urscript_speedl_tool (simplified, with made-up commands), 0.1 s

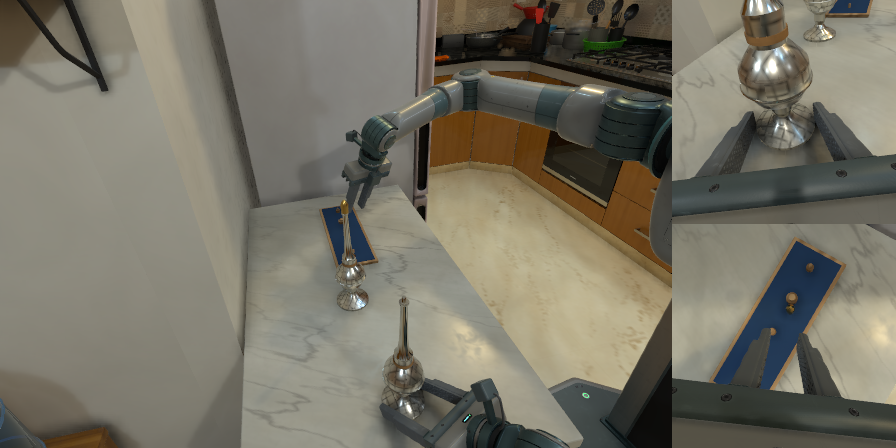R 7 554 961, -27 92 28, 83 8 54, 36. L 69 650 408, -56 46 69, 78 0 62, 78. Base. Camera 667, -5 54 84, 100 9 0

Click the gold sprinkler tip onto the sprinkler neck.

right: speedl(in_tool([0.050, 0.024, 0.101, -0.11, 0.17, -0.20]), a=5)
right: rq_move(182)
left: speedl(in_tool([0.000, 0.000, 0.000, 0.00, 0.00, 0.00]), a=5)
left: rq_move(119)
set_base([0.000, 0.000, 0.00])
